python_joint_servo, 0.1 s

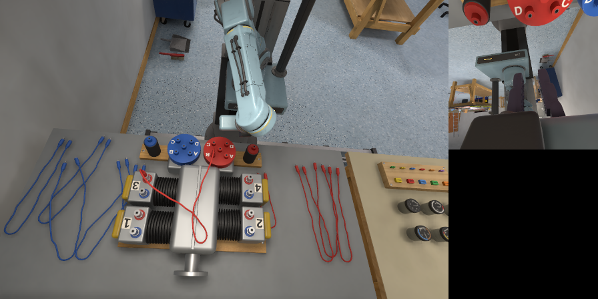R joints 39 34 50 92 -62 116 -29, 487 -76 284, -45 -7 -89, 11 -99 2, 21. Torso joints 576. Base. Camera 901 -174 883, -47 7 -88, -4 99 10
arm.servo_j([0.687, 0.596, 0.868, 1.602, -1.089, 2.017, -0.500])
arm.gripper.move(0.021)
torso.move(0.576)
base.move(0.000, 0.000, 0.000)

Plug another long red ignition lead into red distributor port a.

arm.servo_j([0.584, 0.651, 0.873, 1.612, -1.068, 1.997, -0.387])
